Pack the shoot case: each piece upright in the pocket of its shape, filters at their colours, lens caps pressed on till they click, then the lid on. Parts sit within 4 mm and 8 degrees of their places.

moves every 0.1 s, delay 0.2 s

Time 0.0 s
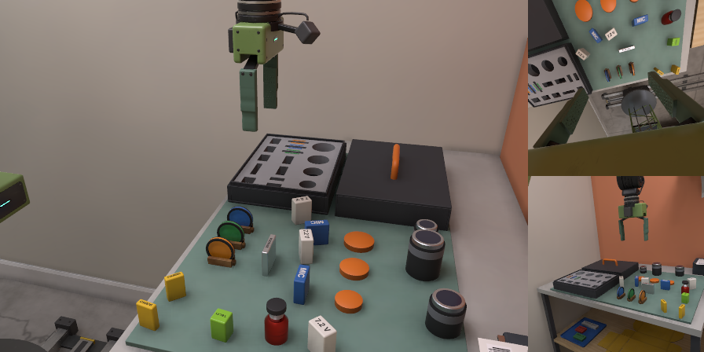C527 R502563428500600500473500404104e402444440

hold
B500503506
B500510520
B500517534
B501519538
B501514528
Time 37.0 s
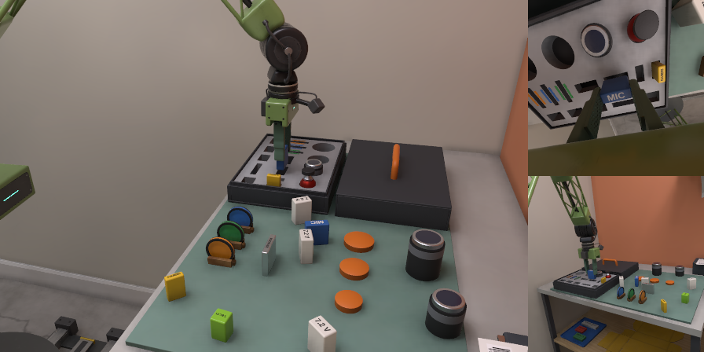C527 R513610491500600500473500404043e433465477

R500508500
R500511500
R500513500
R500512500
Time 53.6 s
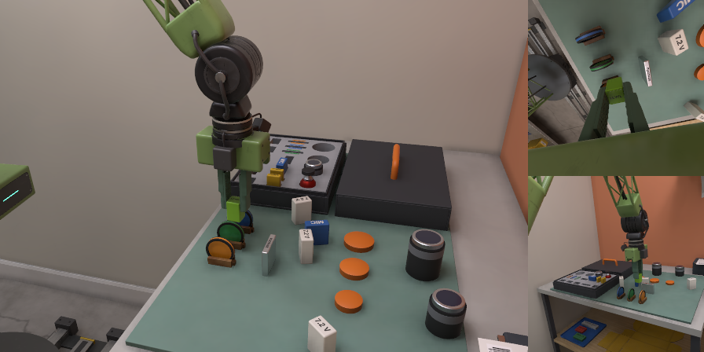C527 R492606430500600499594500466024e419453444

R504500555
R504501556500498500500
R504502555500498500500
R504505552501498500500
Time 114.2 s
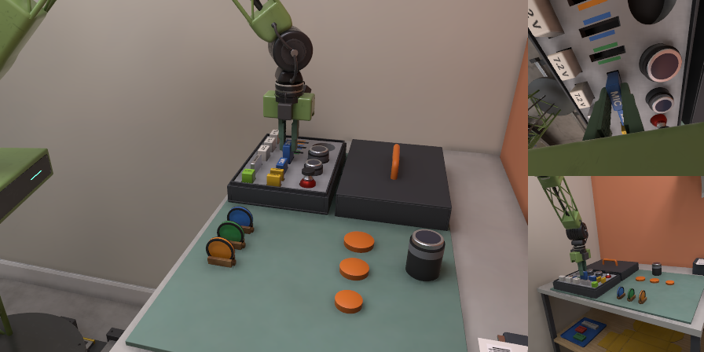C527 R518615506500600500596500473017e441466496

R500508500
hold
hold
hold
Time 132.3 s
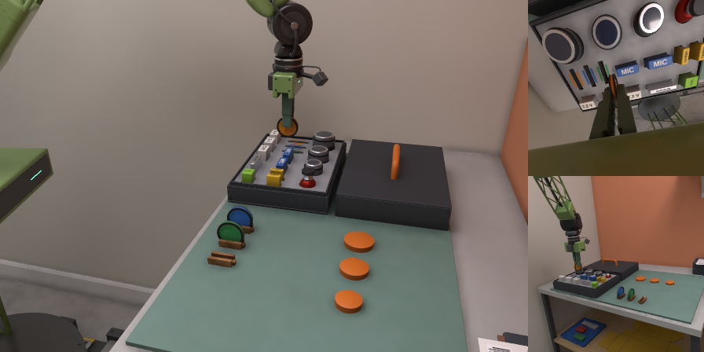C527 R520602518500600500473500404007e435462504

R511516529
R506517517
R503513507
R501507502
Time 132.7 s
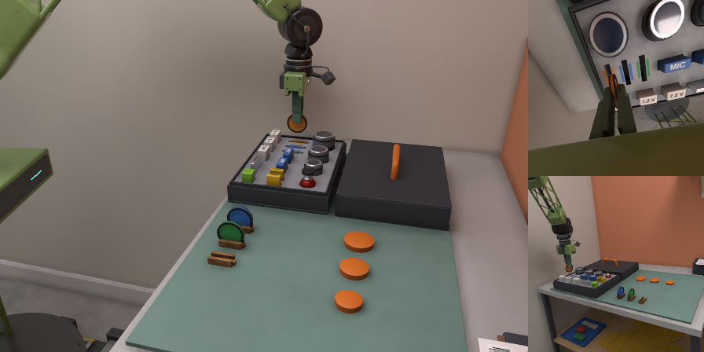C527 R525608533500600500473500404007e441469512

R500503500
hold
hold
hold
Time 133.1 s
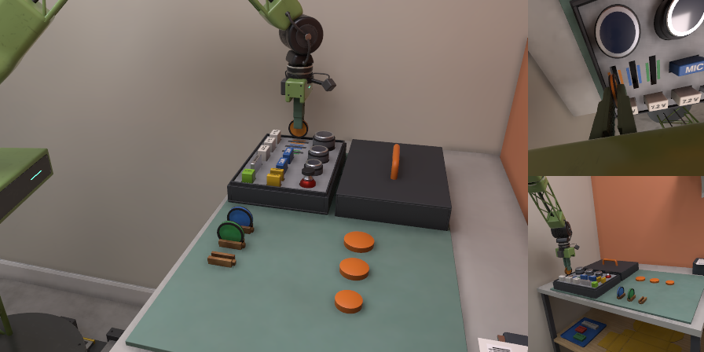C527 R526611534500600500473500404007e442470513

R500503499
R500507499
R501508499
R500507500
R500507500
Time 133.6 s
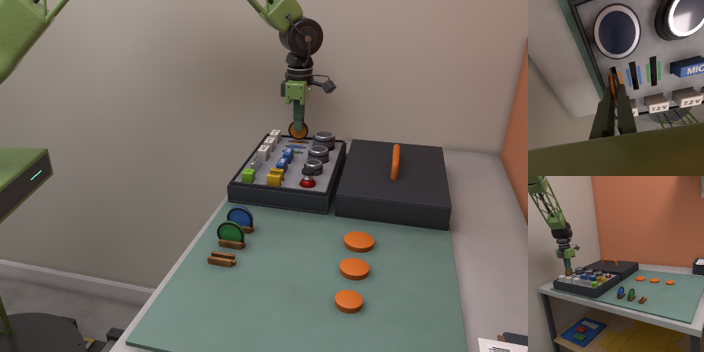C527 R526613534500600500473500404007e443471513

R500508500
R500509500
R500509500
R500509500
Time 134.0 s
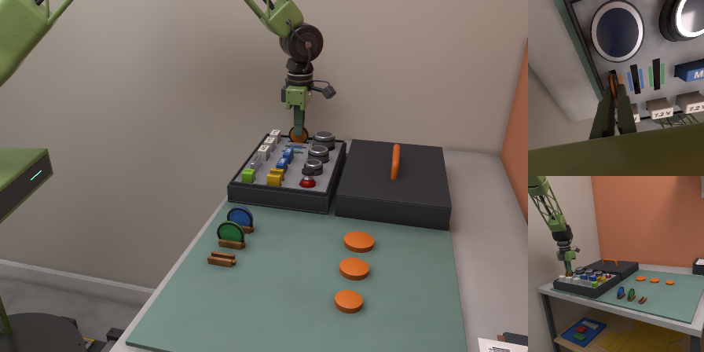C527 R526616534500600500473500404007e445473513

R500507500
R500504500
hold
hold
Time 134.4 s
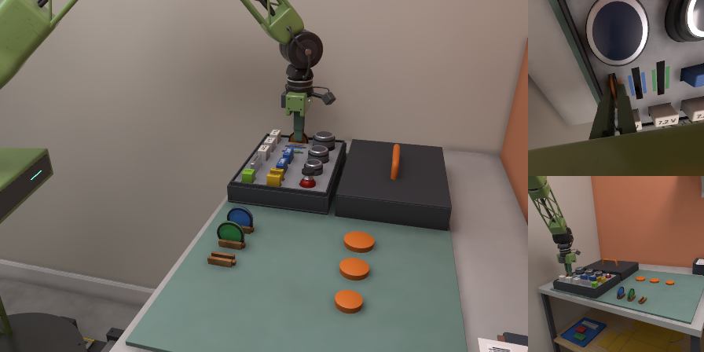C527 R526619534500600500473500404007e446474513

R500500500500500500510
R500500500500500500508
hold
hold
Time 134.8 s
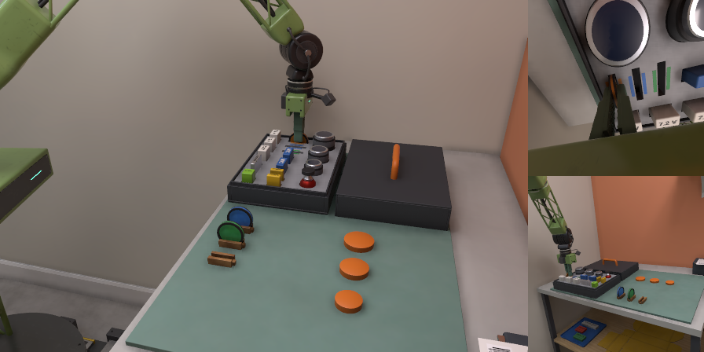C527 R526619534500600500473500404014e446474513

R500497500
R500485500
R498473497
R493467483
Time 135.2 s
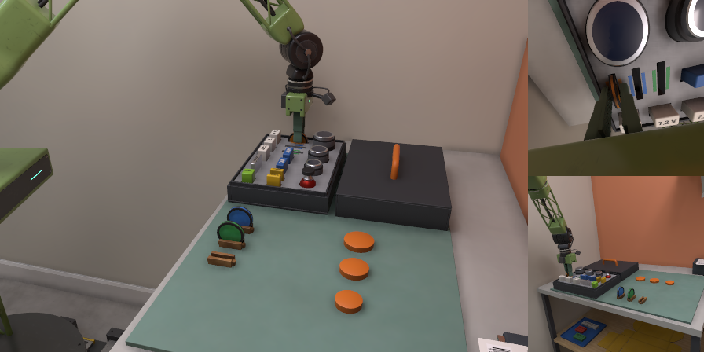C527 R526617534500600500473500404015e445473513

R487469467
R482478455
R480488450
R480495448
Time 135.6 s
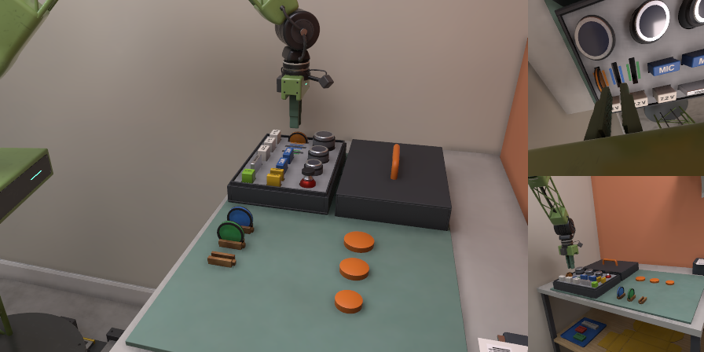C527 R521604522501600500473500404015e437463505

R479497447
R479499447
R479500447
R479500447
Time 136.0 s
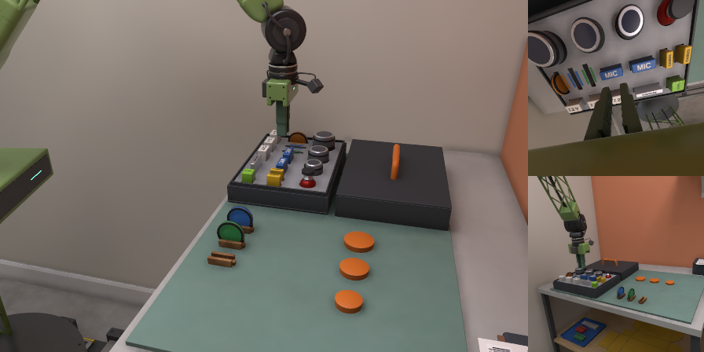C527 R512603499501600500473501404015e431457491

R478500447500501501500
R479500447
R480501447499500500509
R479504448499500500500
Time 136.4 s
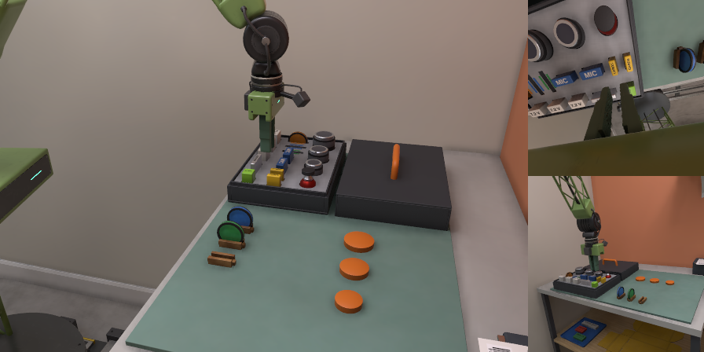C527 R503603476500600501472501404015e426453478

R479508449
R481515452
R484519459
R489523473
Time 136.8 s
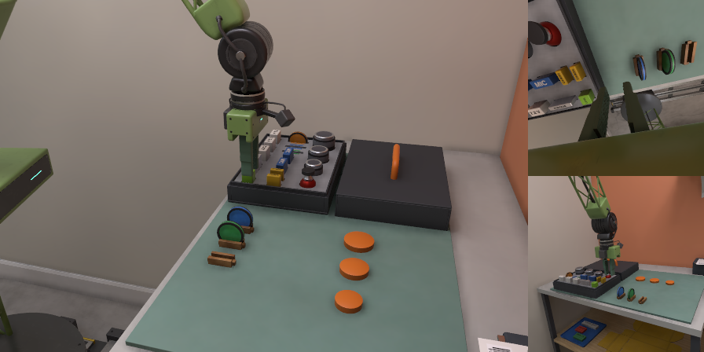C527 R494607453500600501472501404024e424452465

R495521486
R498515495
R499509499
hold
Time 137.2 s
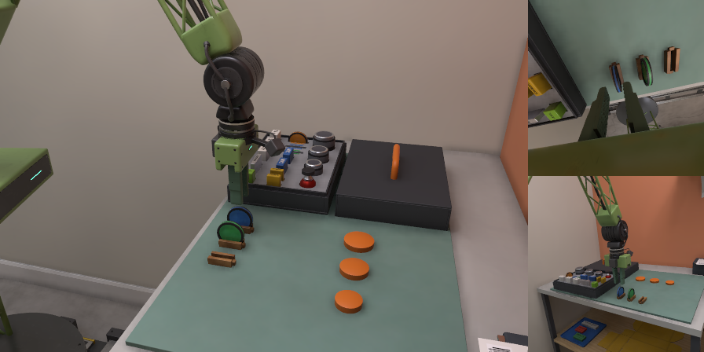C527 R491615445500600500472500404024e428456459

R500501500
hold
hold
R501504500
R501509499
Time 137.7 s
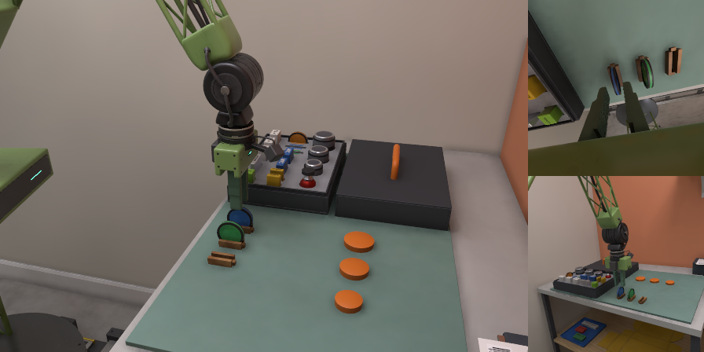C527 R491616445500600500472500404024e428457459

R500514499500499500500
R500515500
R500514501
R500511500
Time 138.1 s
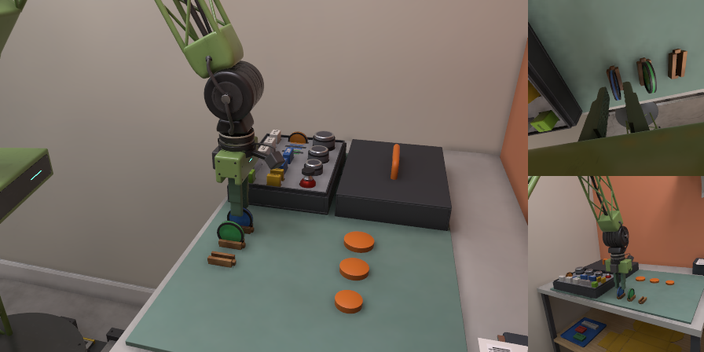C527 R491621445500600500473500404024e432460458

hold
hold
R500500500500500500476
hold
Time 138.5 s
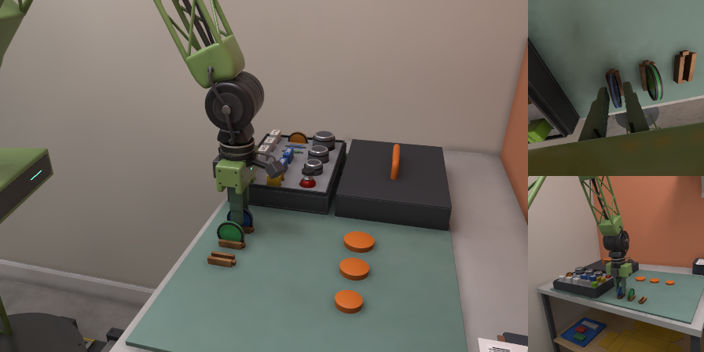C527 R491624445500600500473500404024e434461458

hold
hold
hold
hold
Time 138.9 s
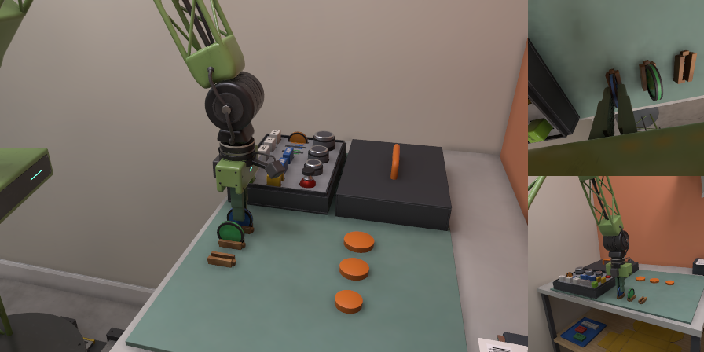C527 R491624445500600500473500404007e434461458

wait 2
R500491500
R500480501
R502467507
R506460515
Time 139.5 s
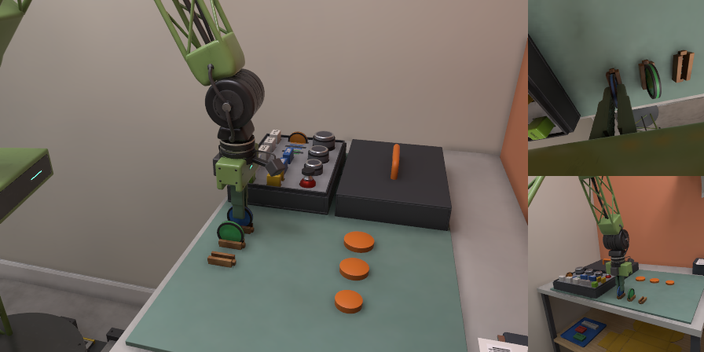C527 R491620445500600500473500404007e431459458

R511461527
R516469538
R520480546
R520488550
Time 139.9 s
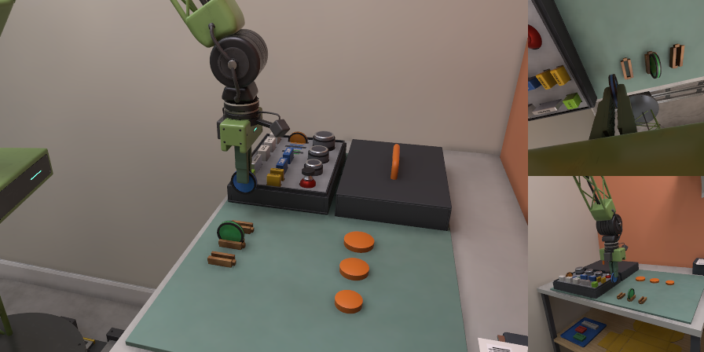C527 R496604456500600500473500404007e423452467

R521494551
R521498552
R521500552
R521500552
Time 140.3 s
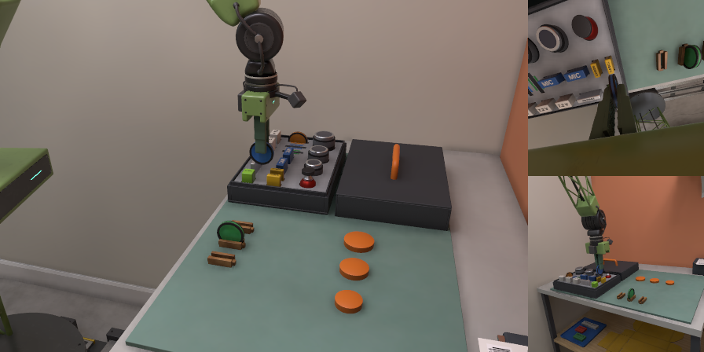C527 R504601478500600500473500404007e426453480

R521500551
R521501551
R521503552
R521505551
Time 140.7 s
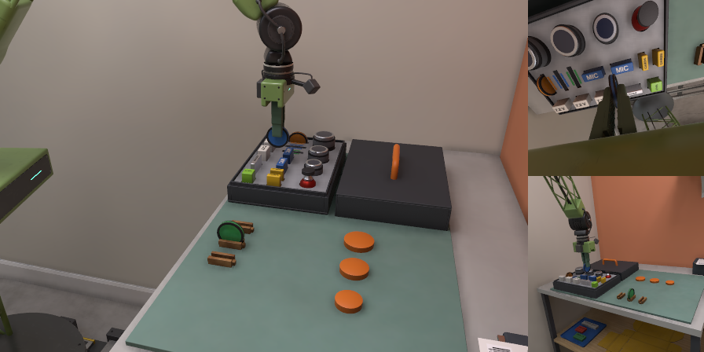C527 R513601501500600500473500404007e431457493

R520509547
R517513542
R512516530
R507517517
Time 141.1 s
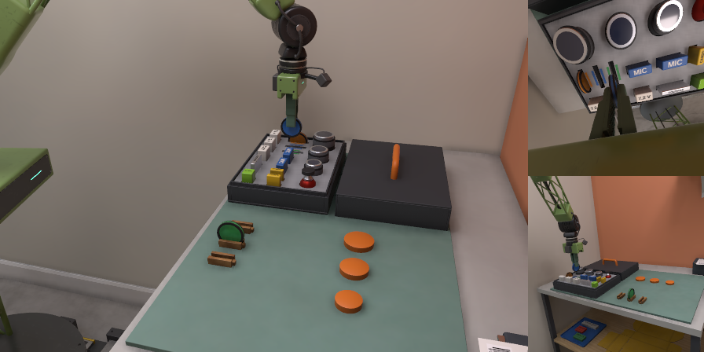C527 R522605521500600500473500404007e437464505

R503513506
R501508502
hold
hold
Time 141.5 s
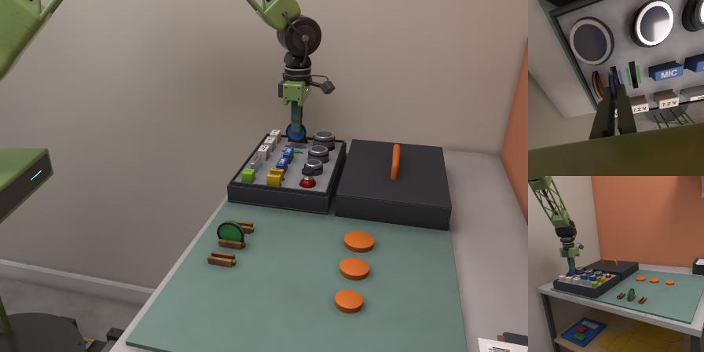C527 R524610526500600500473500404007e441468508

hold
R500503500
R500507499
R500508499
R500507500
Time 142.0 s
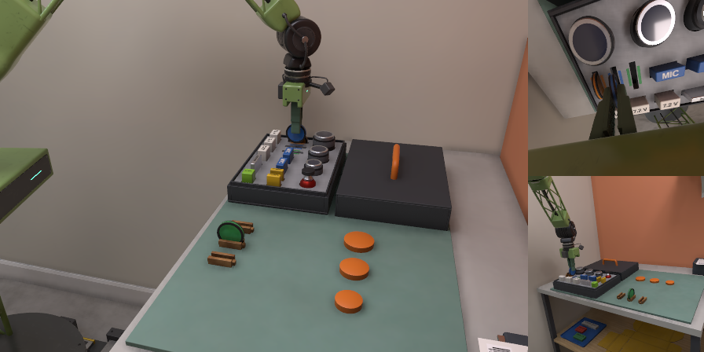C527 R524611526500600500473500404007e442469508

R500508500
R500509500
R500509500
R500508500
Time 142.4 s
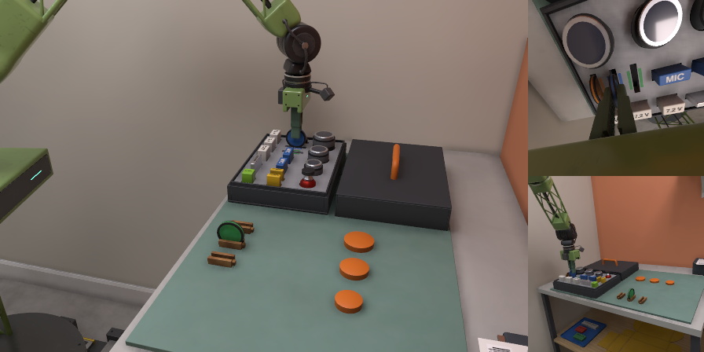C527 R524615526500600500473500404007e443470508

R500508500
R500507500
hold
hold
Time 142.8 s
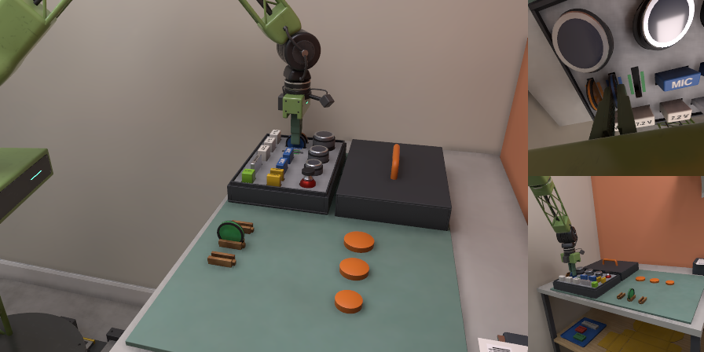C527 R523619526500600500473500404007e445472509

hold
R500500500500500500510
R500500500500500500508
hold
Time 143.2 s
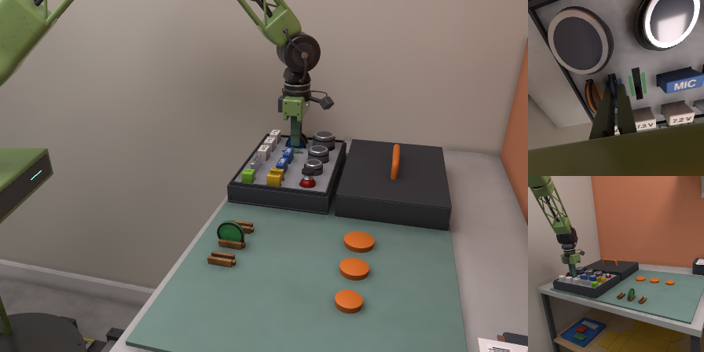C527 R524619526500600500473500404007e445472509

hold
R500493500
R500481500
R497471492
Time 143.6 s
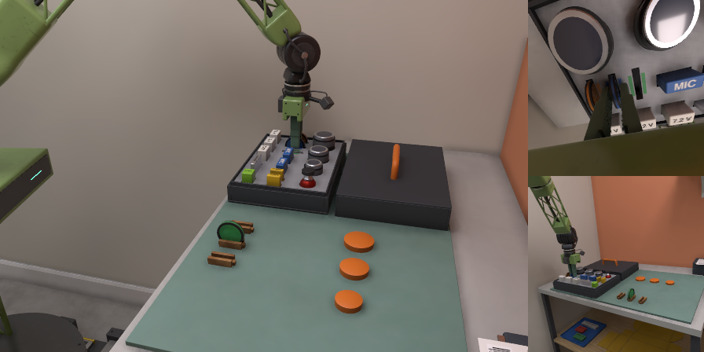C527 R523619526500600500473500404015e445472508

R491468478
R486473464
R482482455
R481491451
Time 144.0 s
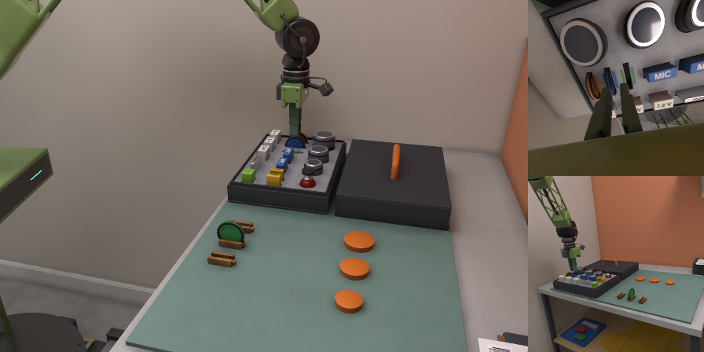C527 R521607520501600500473500404015e437463502

R480496450500501501500
R480497450
R480499449
R480500449
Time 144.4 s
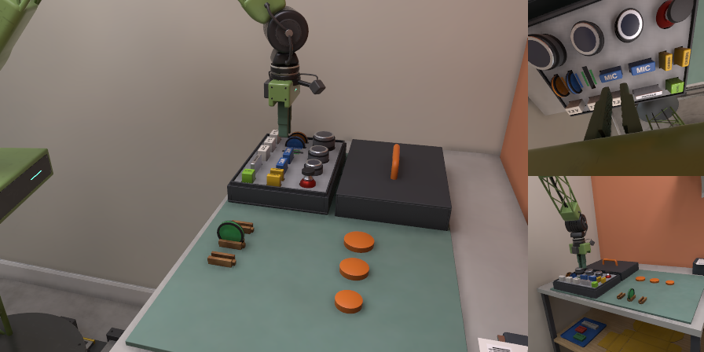C527 R513603498500600501472501404015e431457490

R480500449499501500500
R480500449
R480500450
R481500450
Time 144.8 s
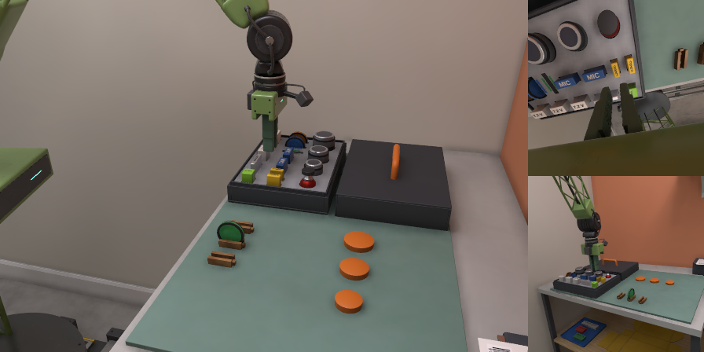C527 R504603476500600500472500404015e426453477

R480501450
R480504449500501500509
R480507450
R482512453
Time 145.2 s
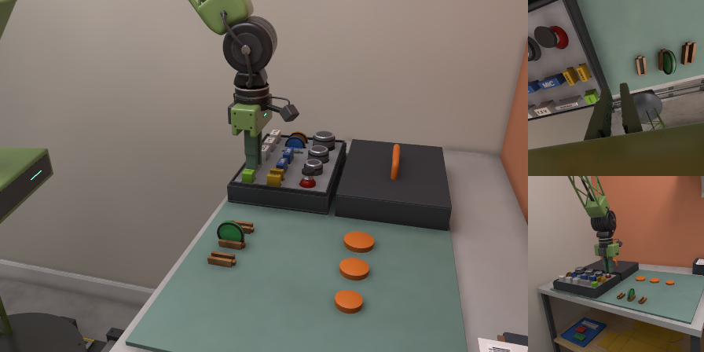C527 R496603454500600500471500404015e422451464

R484518459
R489522470
R494521483
R497517493
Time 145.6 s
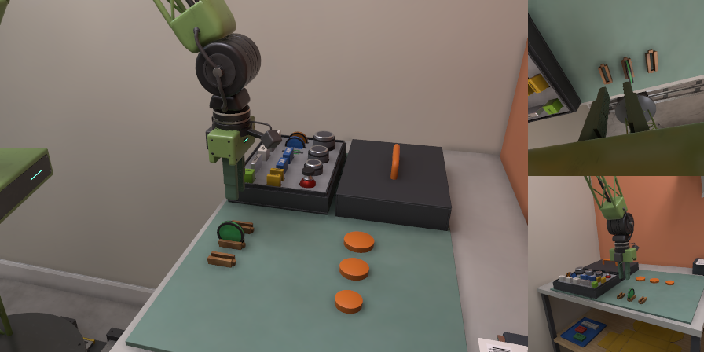C527 R489610435500600501471501404024e423454453

R498511497
R499506499
hold
hold
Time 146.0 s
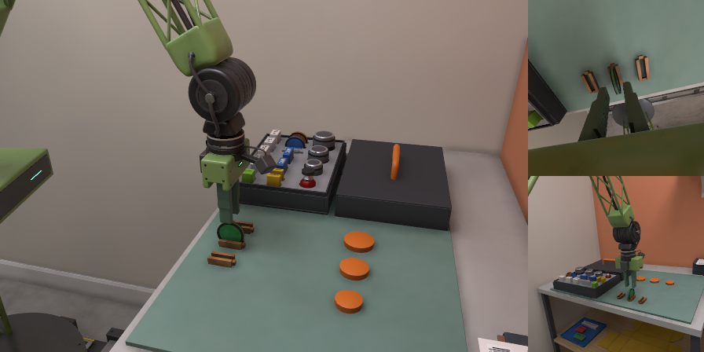C527 R487616432500600500471500404024e426457451

hold
R501504501500499500500
R501510501500498500500
R501514500
R500515500
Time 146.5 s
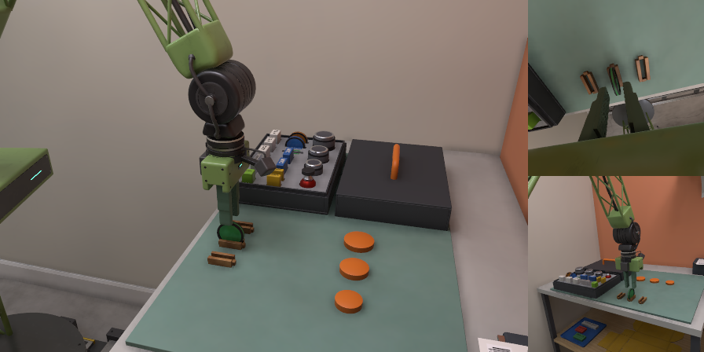C527 R488617432500600500472500404024e427458450

R500513500
R500510500
R500505500
hold
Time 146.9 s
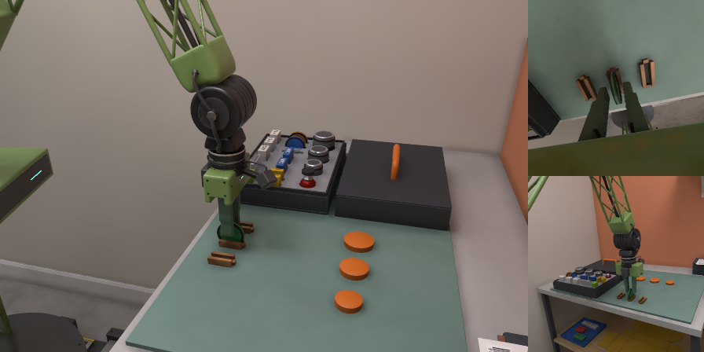C527 R488623432500600500473500404024e431461449

hold
R500500500500500500476
R500500500
hold
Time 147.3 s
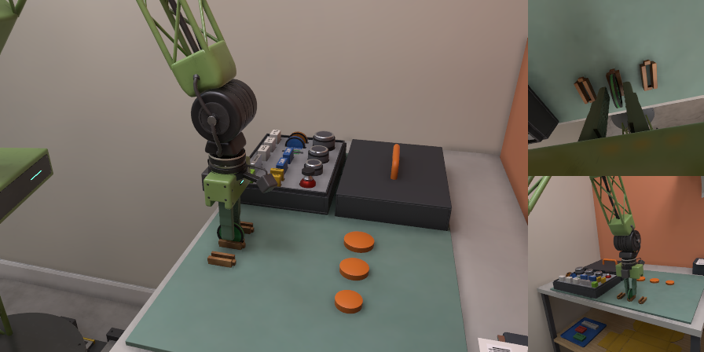C527 R488624432500600500473500404024e431461449

hold
hold
hold
hold
